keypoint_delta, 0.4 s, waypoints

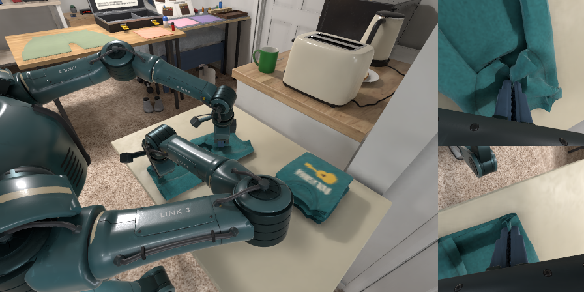R -187 530 486, -29 87 39, -53 -48 70, 3. L 22 517 596, 0 97 25, 0 -25 97, 3. Base. Camera 553, 2 67 74, 100 -3 0

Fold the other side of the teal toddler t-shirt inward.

R501502498496496505501500499 L500503497504501496503499505 B500500500
